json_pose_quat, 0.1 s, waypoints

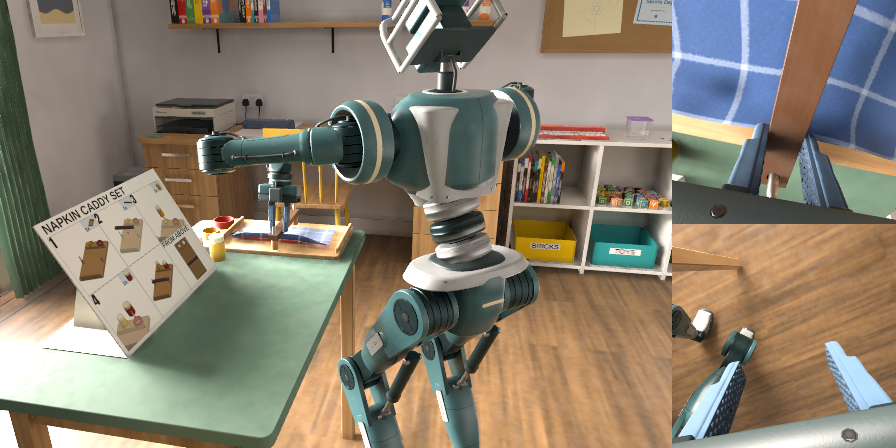R 402 -201 153, 0 0 -100, 63 -78 0, 70. L 385 277 63, -18 15 -97, -64 -76 0, 27. Base. Camera -971 804 611, 83 -43 -35, -47 -88 -1
{"right": {"position": [0.402, -0.201, 0.153], "rotation": [0.001, 0.943, 0.332, 0.001], "gripper": 0.070}, "left": {"position": [0.385, 0.277, 0.063], "rotation": [0.042, -0.933, 0.340, 0.110], "gripper": 0.027}, "base": [0.000, 0.000, 0.000]}

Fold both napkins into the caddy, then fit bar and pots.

{"right": {"position": [0.403, -0.200, 0.152], "rotation": [0.001, 0.943, 0.332, 0.004]}, "left": {"rotation": [0.041, -0.933, 0.341, 0.111], "gripper": 0.000}}
